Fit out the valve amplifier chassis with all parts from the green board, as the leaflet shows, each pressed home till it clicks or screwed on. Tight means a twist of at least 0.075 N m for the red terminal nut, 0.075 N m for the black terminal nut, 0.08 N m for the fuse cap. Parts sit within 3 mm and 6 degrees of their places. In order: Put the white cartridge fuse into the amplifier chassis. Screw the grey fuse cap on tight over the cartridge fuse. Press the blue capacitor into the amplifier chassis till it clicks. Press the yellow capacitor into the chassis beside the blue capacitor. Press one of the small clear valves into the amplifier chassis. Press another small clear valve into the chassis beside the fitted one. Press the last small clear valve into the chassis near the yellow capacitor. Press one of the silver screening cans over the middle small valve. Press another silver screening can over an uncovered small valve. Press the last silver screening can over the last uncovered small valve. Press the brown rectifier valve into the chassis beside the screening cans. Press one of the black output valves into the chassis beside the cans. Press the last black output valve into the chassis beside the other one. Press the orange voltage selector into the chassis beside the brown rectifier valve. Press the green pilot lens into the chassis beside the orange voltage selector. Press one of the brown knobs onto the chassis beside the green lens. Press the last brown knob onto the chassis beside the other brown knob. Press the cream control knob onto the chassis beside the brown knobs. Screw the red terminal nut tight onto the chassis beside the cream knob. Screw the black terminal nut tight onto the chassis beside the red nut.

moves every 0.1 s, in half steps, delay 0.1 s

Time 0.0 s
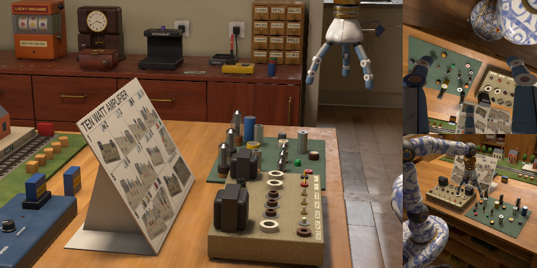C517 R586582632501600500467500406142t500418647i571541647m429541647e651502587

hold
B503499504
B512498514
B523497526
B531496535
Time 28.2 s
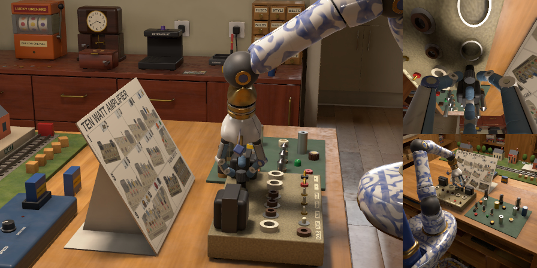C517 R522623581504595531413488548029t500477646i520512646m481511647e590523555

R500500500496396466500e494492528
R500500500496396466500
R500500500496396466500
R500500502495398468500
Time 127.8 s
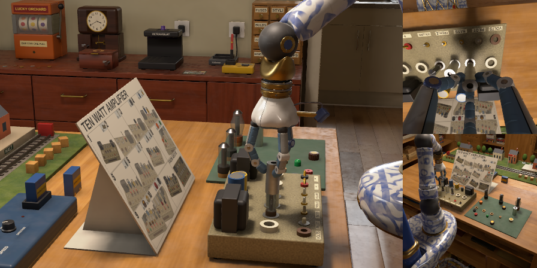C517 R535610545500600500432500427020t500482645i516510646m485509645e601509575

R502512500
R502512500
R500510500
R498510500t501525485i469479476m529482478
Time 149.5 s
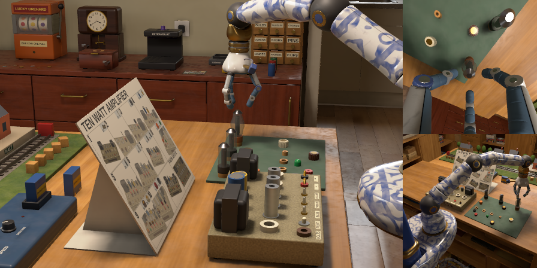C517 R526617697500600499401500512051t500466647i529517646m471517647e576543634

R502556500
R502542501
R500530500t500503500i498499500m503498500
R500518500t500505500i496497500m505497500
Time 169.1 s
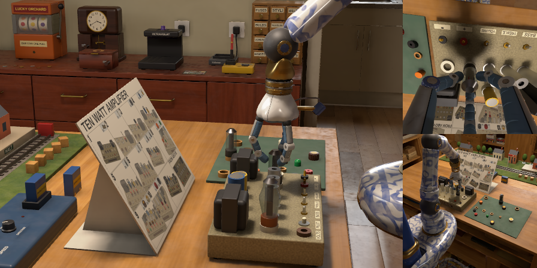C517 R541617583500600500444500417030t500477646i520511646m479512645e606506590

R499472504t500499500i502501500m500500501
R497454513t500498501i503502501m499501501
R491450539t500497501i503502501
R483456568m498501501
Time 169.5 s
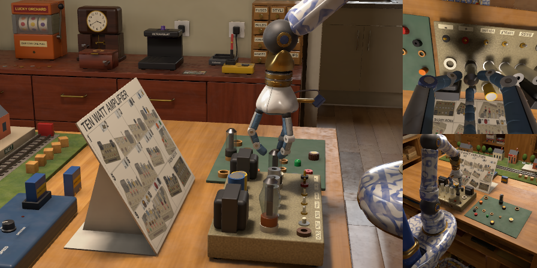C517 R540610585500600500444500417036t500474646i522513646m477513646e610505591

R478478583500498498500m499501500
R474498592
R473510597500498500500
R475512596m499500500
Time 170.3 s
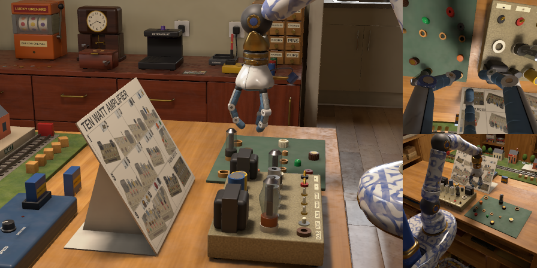C517 R530609625500600500446500416039t500472646i524514647m476514646e598510603

R473512597
R475512594502498500500
R475512594502498500500
R474514592
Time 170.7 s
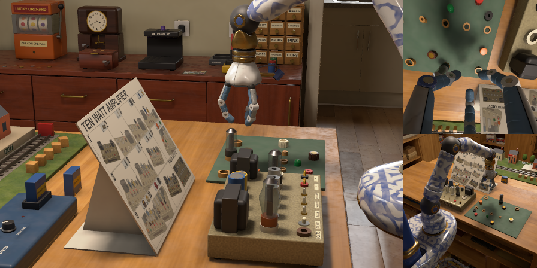C517 R525611646501600499447500415039t500472646i524514647m476514646e590518613

R477520585
R482524572502498501500
R488524546
R494522520
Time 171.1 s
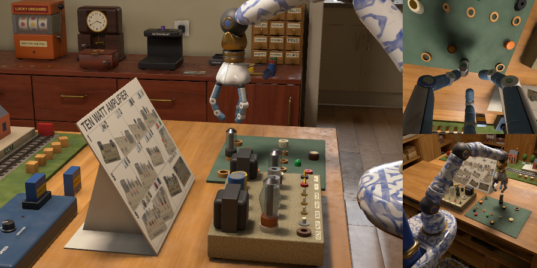C517 R520616663501600500448500414039t500472646i524514647m476514646e584526622

R497514505
hold
hold
R500500500
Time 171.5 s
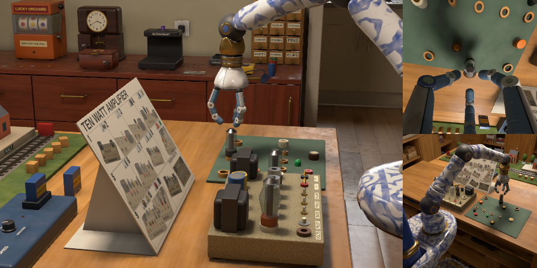C517 R520618664500600500448500414039t500472646i524514647m476514646e583526622

hold
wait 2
R502516500
R502534500
R500538500
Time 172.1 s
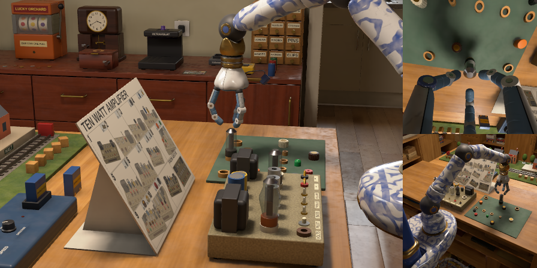C517 R520621664500600500448500414039t500472646i524514647m476514646e582527623

R502534500
R502528500
R500520500t500502500i498499500m502499500
R500510500t500504500i496498500m504498500
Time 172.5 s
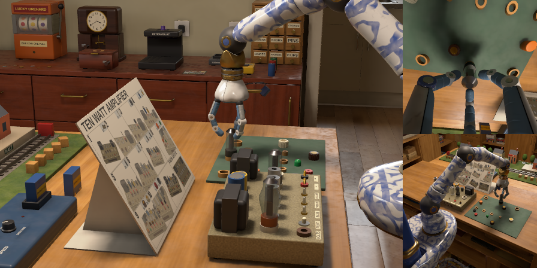C517 R520628664500600500448500414039t500472646i524514647m476514646e581529624

R500504500t500504500i496497500
Rt500504500i496497500m504498500
R500500500t500504500i496497500m504498500
Rt500504500i495498500m504498500
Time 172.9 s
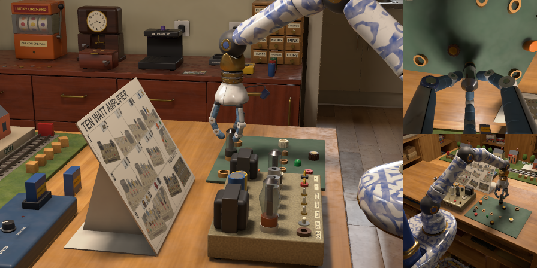C517 R520629664500600500448500414031t500477646i520511647m479512646e581530624

Rt500499500i500500499m504498500
Rt500505498i493496497m505497498
Rt500515493i480488489m518490490
Rt500521490i474485484m523487485
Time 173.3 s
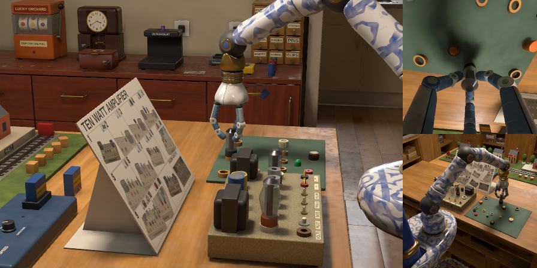C517 R520629664500600500448500414026t500478646i518510647m482510647e581530624

hold
R500498500i476486485
R500488500
R502476500
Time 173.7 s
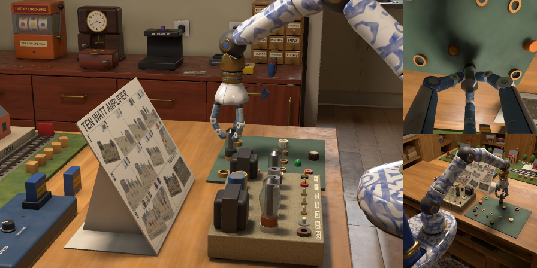C517 R520629664500600500448500414024t500480646i517510646m483510646e581529624

R508466492
R518460479
R537462455
R552466433t500520490i475485484m524486485
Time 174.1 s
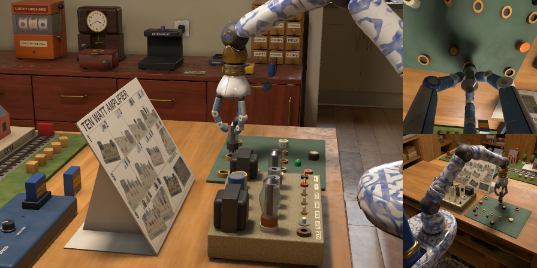C517 R522622662500600500448500414024t500480646i517510646m483510646e584525621

R562472420
R564476413t500522488i472484481m527484482
R556478407498498499500t500525486i469482477m529483478
R547478403t500526485i468482476m531482477
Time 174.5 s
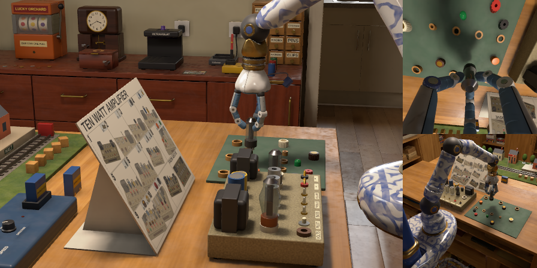C517 R536616644499600501448500414023t500480646i517510646m483510646e600511608

R536478397
R527478395
R514480392
R504482392498498499500
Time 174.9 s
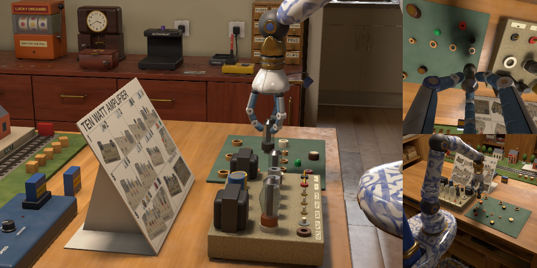C517 R542611621499600501449500414023t500480646i517510646m483510646e610505598

R500488395
R499496408
R500508436
R499516469t500523488i471482479m528483480
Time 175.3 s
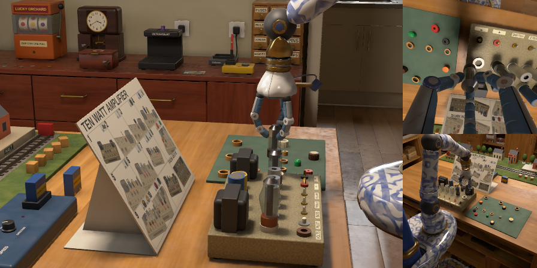C517 R542609601500600500450500414023t500480645i517510646m483510646e612504594

R500514490t500520490i474484483m525485483
R499506496t500518492i477486486m522487486
hold
Rt500518491
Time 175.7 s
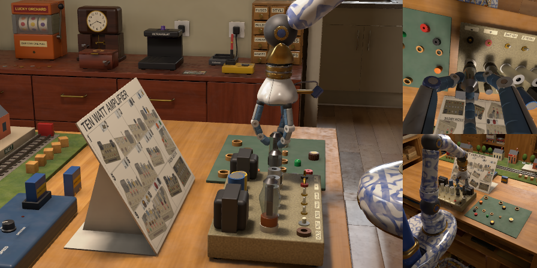C517 R542612598500600500450500414023t500480646i517509646m483510646e611505594

hold
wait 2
R502500500
R506502501
R506504501
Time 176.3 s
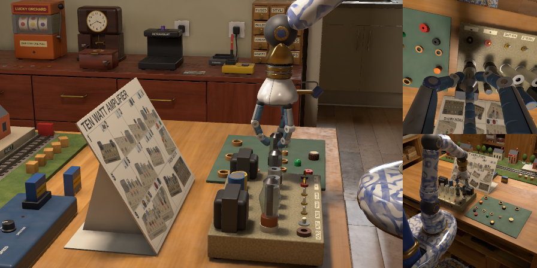C517 R543612598500600500450500414024t500480646i517509646m483510646e611505593

R502506501
R500510500
R500512500
R500510500
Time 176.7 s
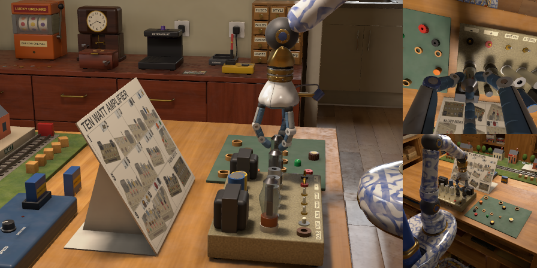C517 R543614598500600500450500414024t500480646i517509646m483510646e610505594

R500510500
R502510500
R500512500t500520490i475486484m524486485
R500514500t500522488i472484481m526484482
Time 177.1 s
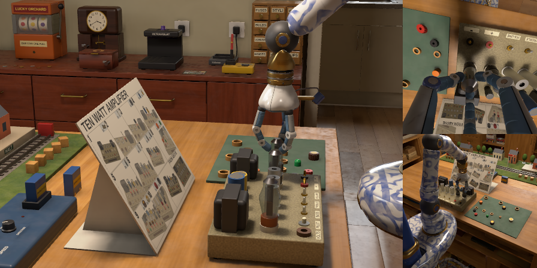C517 R543616598500600500450500414023t500480646i517509646m483510646e609505594

R500516500t500525486i469482478m529482478
R500518500t500526485i469482477m531482477
R500520500t500525486
R500522500i468482477
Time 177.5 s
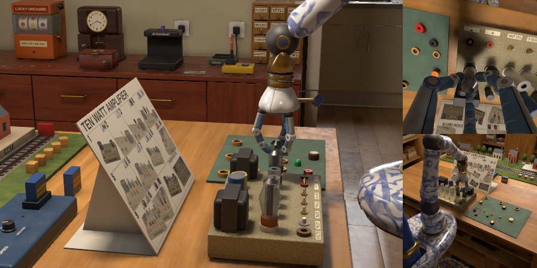C517 R543617598500600500450499414023t500480645i517510646m483510645e609505594

R500522500
R500524502
R498500500
hold
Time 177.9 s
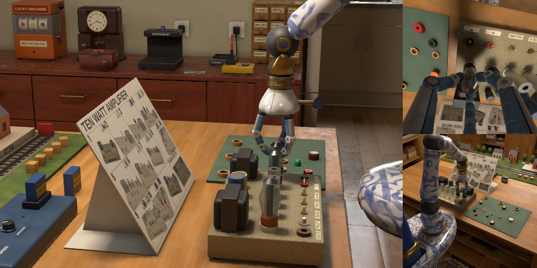C517 R543617598500600500450500414023t500481645i517510646m483510645e608506594

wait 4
R500502502t500517492i478487487m521487487
R500500502t500504499i494497498m506497498
Rt500501500i499500500m501500500
Rt500501500i499499500m501499500
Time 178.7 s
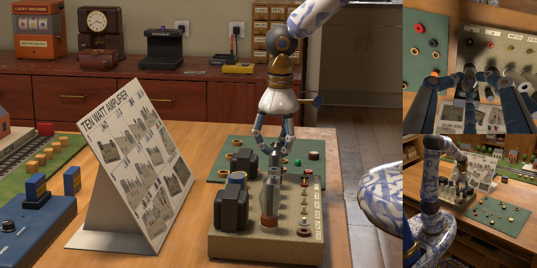C517 R543617598500600500450500414027t500479646i519511647m482511646e609505594

Rt500501499
hold
Rt500499499i500500499m500500499
R500500500t500497499i502501499m498501499
R500498500t500496499i502501499m497501499
R500496500t500498500i502501499
R500492500i502501500
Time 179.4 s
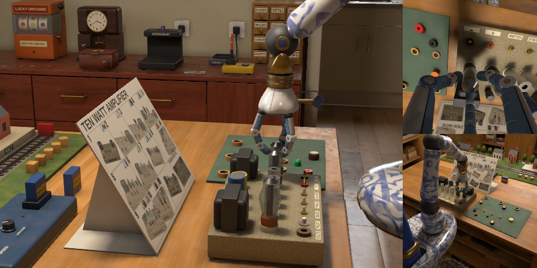C517 R543617598500600500450500414032t500476645i520512646m480512645e609505594

R500472500t500499501m499501501
R499452504500498500500t500499501i501500501
R495444522500494500500t500501500i496498499m503498499
R487448540500488500500t500500501i500500501m500500501
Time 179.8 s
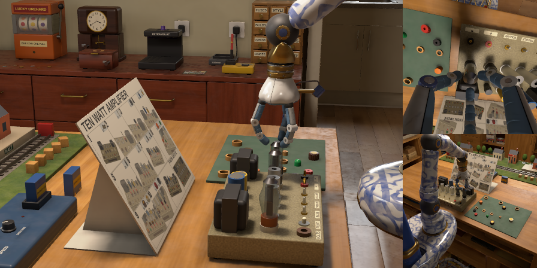C517 R543608600500600500452499413033t500475646i521512646m479513646e613504593

R481480558502478500500t500503499i495497498m505497498
R477516571502470500500t500499501i502501501m498501501
R474540576500468500500
R474550576500470500500
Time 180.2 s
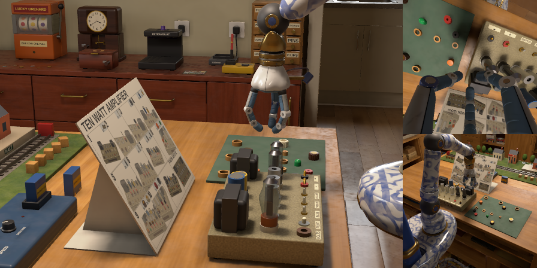C517 R538609614500600499470499405032t500475646i521512646m479512646e607506598

R477562571502472500500
R481572560502474501500
R487576540500484502500
R493574524
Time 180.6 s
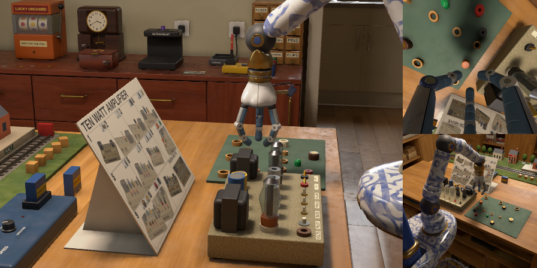C517 R534624627501600499487499401035t500475647i522513647m478513647e596512607

R496556511
R500532502502500501500
R502516500
hold
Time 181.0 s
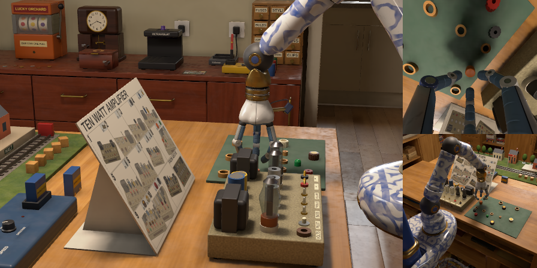C517 R534632629500600500488500401035t500475647i522513647m478513647e591515609

R498502500
hold
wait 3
R500520498
R499540496
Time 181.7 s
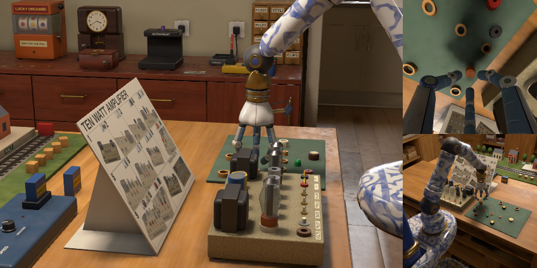C517 R534633629500600500488500401035t500475647i522513647m478513647e590516609

R500542498
R502530500t500503500i497498500m502498500
R502516500t500505500i495497500m504497500
R500506500t500506500
